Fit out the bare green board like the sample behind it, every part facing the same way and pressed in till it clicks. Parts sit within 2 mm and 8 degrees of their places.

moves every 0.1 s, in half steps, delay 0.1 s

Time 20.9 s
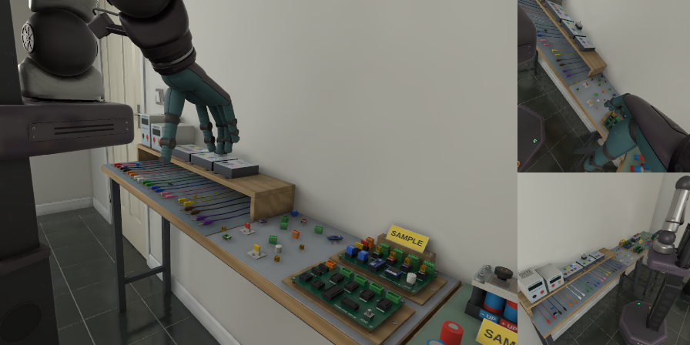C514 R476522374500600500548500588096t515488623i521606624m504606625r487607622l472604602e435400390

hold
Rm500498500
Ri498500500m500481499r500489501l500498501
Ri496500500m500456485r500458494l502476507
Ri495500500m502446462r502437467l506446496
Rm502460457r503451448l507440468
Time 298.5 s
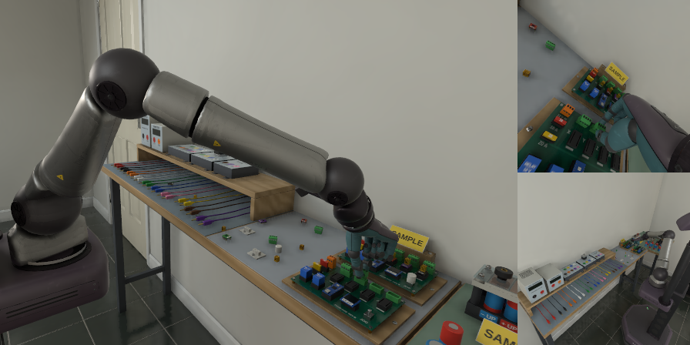C514 R558581391507600499577495563000t515536624i516557625m507545563r489543556l478542550e453498369

R496506500
R494508499
R494508497
hold
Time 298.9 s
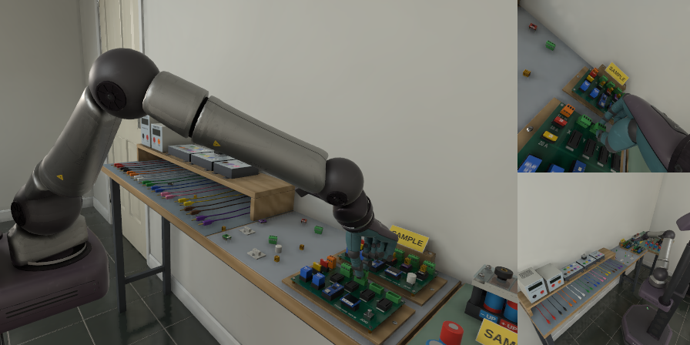C514 R557581391507600499577495563000t514536623i516558626m507545563r489543556l478542550e453498369

R496508498
R496510498t504525490
R496516498498500502500
R494522497
R494528497500500504500
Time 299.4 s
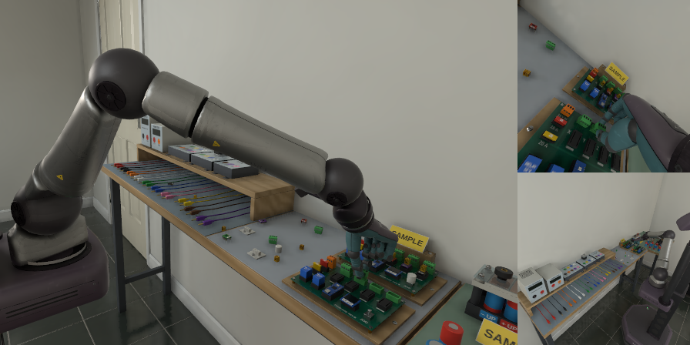C514 R557581391507600499577495563000t514536623i516558626m507545563r489543556l478542550e453498369

R494534497
hold
hold
hold
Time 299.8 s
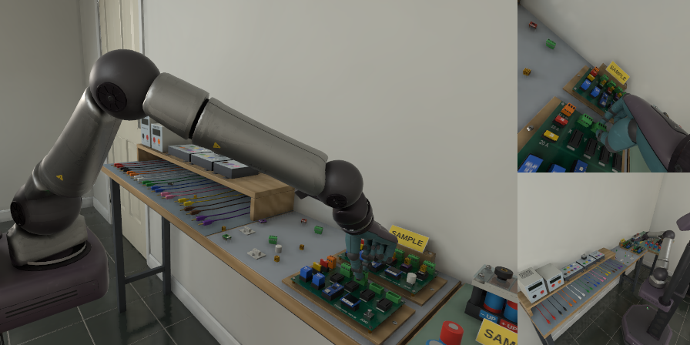C514 R557582391507600499577495563000t514537623i516558626m507545563r489543556l478542550e453499369

hold
R496510500
R498500500500500500500t503519493i504479491
R498498500t501507498i501492498
Rt500499500i500501500
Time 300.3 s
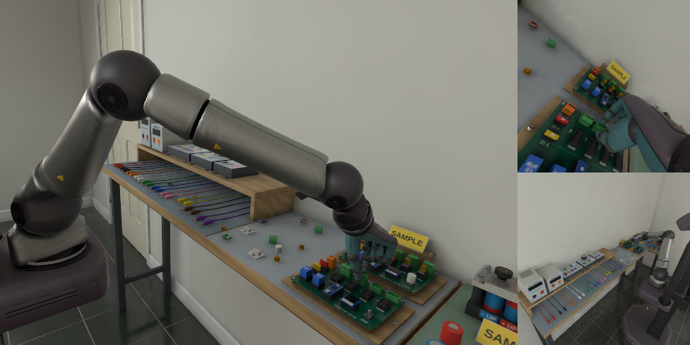C514 R557583391507600499577496563000t514536624i516558625m507545563r489543556l478542550e453499369

Rt500497500i500503500
Ri500503500
hold
Ri500501500
